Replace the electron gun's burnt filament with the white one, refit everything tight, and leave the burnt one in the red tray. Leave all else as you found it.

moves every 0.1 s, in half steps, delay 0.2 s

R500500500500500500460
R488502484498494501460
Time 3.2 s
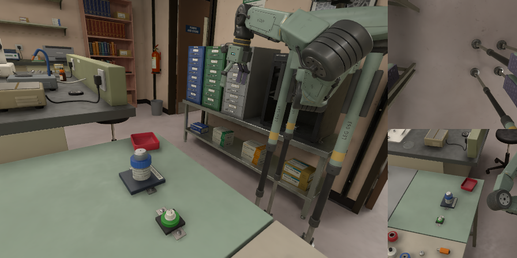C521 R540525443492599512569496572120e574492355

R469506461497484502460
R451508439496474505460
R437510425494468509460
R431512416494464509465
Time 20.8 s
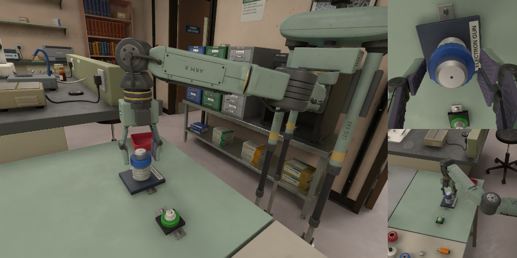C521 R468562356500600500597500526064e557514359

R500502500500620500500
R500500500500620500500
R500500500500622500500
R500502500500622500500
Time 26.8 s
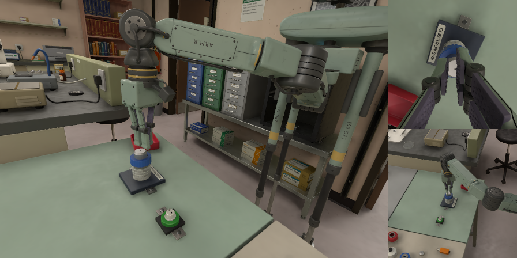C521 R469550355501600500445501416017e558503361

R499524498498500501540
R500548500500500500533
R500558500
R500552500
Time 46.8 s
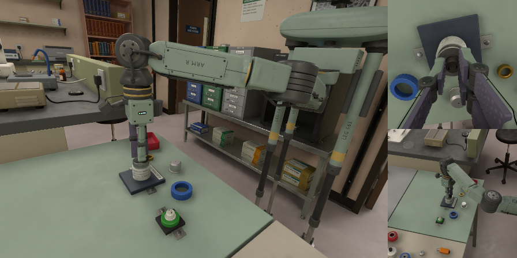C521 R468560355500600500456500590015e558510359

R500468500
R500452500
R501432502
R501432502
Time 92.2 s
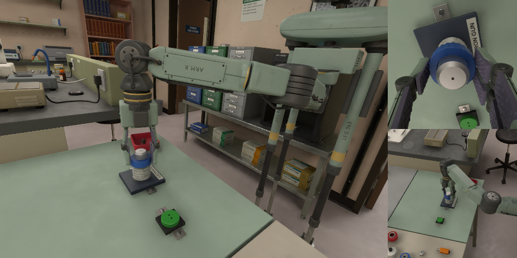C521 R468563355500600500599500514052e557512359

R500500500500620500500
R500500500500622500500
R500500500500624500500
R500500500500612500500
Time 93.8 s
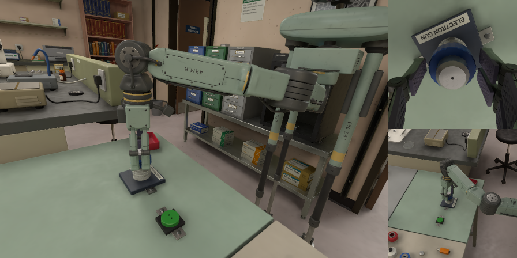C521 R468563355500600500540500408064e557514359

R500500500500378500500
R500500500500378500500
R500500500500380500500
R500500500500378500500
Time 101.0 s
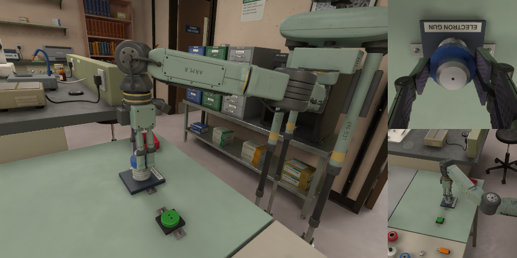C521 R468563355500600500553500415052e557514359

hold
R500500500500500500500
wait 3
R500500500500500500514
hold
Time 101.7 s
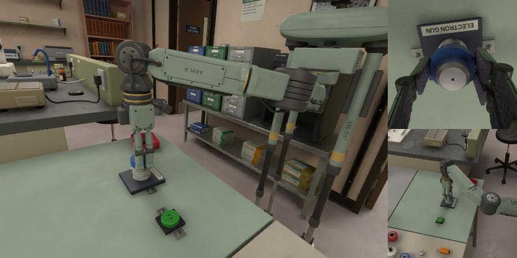C521 R468563355500600501550500414052e557514359

hold
hold
hold
hold
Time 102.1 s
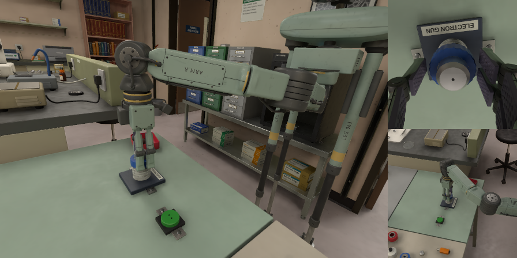C521 R468563356500600501550500414066e557514359

R500498500500500500518
R499474498498504501500
R499442498
R512418506496502508500
R529414516492500516500
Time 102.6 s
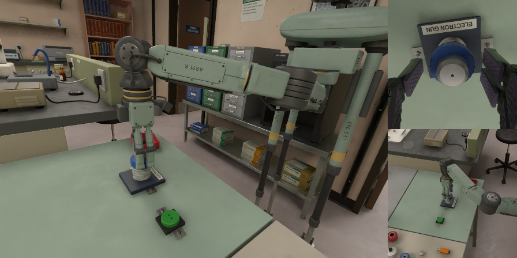C521 R468557355500600500549500413079e557511360

R547422520489500525500
R560434528485500531500
R568442532485500533500
R568444535483500535500
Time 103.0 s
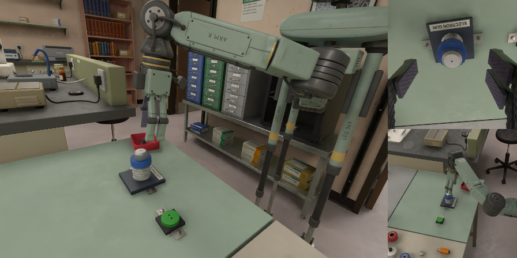C521 R477540360483598491549501413084e574502351

R558450529485500531500
R551456525487502527500
R533474515495502516500
R515490507499500506500
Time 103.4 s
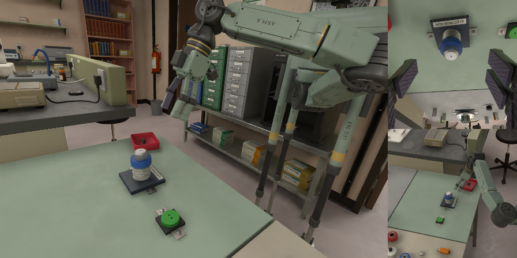C521 R490529366460589480548502412084e595497345

hold
hold
R499500498500500500500
hold
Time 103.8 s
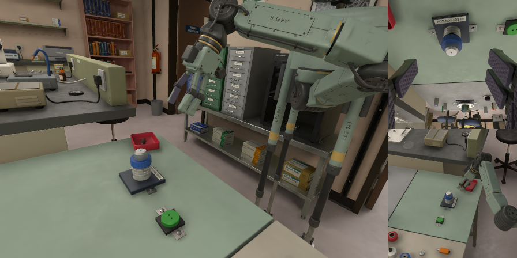C521 R491528367458588479548502412084e598496345

hold
hold
hold
hold
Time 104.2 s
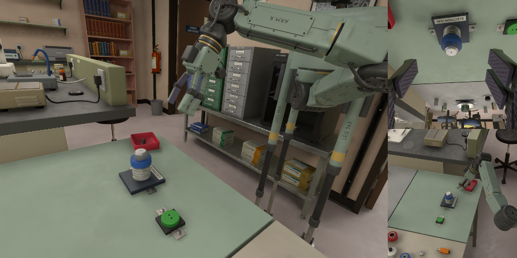C521 R491528367458588479548502412084e598497345

hold
hold
hold
hold
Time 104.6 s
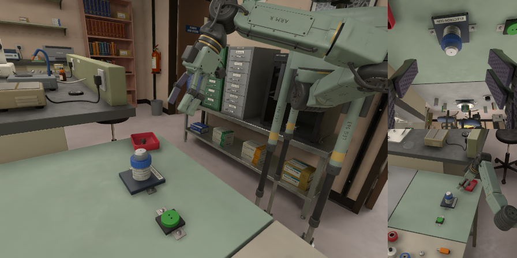C521 R491528367458588479548502412084e598497345

done
